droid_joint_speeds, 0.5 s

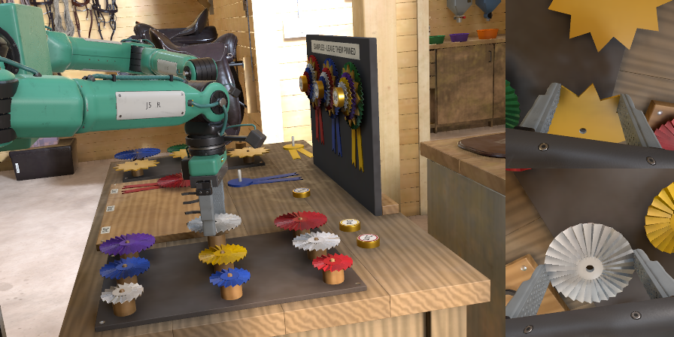R joints 64 77 -75 115 80 -82 54, 475 -424 941, 0 0 -100, -27 -96 0, 92. L joints 77 46 -89 112 -102 86 -113, 524 192 942, 0 0 -100, 0 -100 0, 63. Torso joints 687. Base. Camera 401 -1429 1281, 14 96 -24, 98 -17 -8

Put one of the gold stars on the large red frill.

[0.00, 0.00, 0.00, 0.00, 0.00, 0.00, 0.00, 0.21, 0.05, -0.30, 0.04, 0.02, 0.04, 0.12, 0.30, 0.48, 0.000, 0.000, 0.000, 0.000]
